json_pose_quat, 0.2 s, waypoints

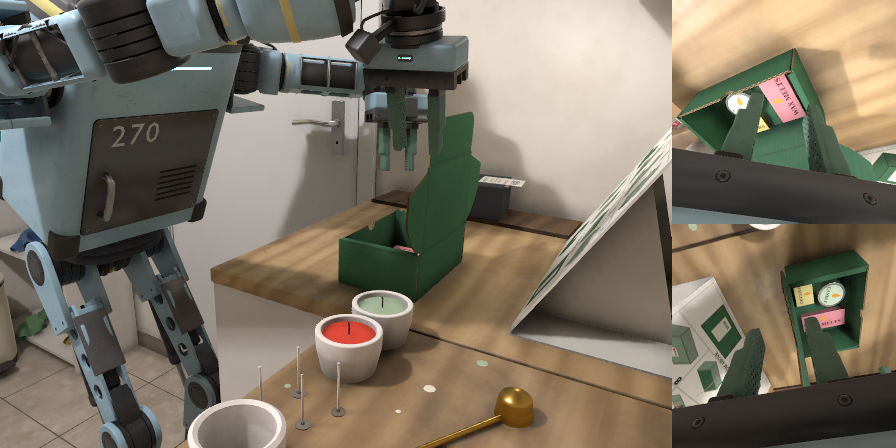R 634 -12 1091, -3 25 -97, -100 -6 1, 36. L 479 222 1009, 12 -15 -98, 59 80 -5, 36. Base. Camera 926 -591 1185, -55 78 -30, 81 58 1
{"right": {"position": [0.634, -0.012, 1.091], "rotation": [0.083, -0.723, 0.679, 0.098], "gripper": 0.036}, "left": {"position": [0.479, 0.222, 1.009], "rotation": [0.080, 0.308, 0.946, -0.052], "gripper": 0.036}, "base": [0.000, 0.000, 0.000]}

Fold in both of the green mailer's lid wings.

{"left": {"position": [0.518, 0.236, 1.032], "rotation": [0.085, 0.425, 0.899, -0.067]}}
